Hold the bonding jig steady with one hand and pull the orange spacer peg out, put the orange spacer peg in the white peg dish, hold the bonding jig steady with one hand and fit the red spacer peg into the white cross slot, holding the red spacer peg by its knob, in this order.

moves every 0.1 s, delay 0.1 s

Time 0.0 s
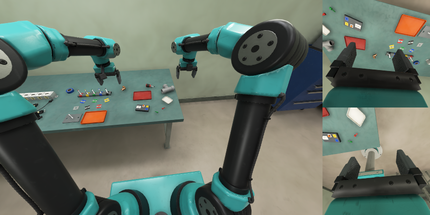C549 R542604405499600500599501512094 L429599382500600501401500489094

hold
R495503500500499500500 L502505501498497498500
R488508500500498500500 L504512503495493495500
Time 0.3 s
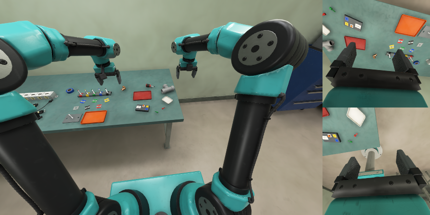C549 R541604405499600501599501513094 L429600382501600500401501487094

R477516499501495500500 L508525507490487490500
R466523499501493500500 L513537511485481485488
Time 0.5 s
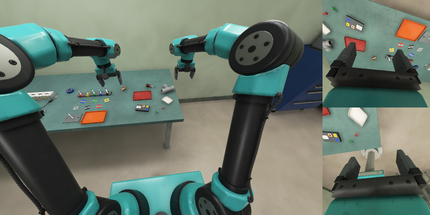C549 R536607405499600501599500516094 L431605383509599494403507477094

R458528499501491500500 L515545514481476482500
R455530499501491501460 L516547514480474480500
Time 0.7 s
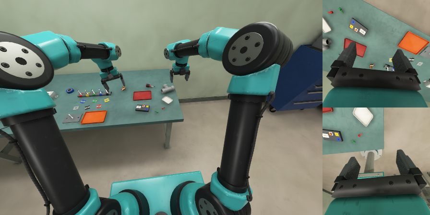C549 R527614404499600502597500523094 L434615386525595482410515458084

R454530499501491501460 L517547515480474479500
R454531498501490501460 L517547516480474479500
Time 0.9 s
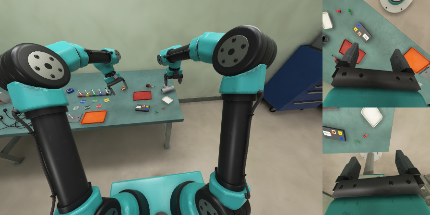C549 R517621404499600502596501529081 L438626389544587475424521439082

R455530498501490501460 L517546517480474480500
R455530499501491500460 L516546518479474480500
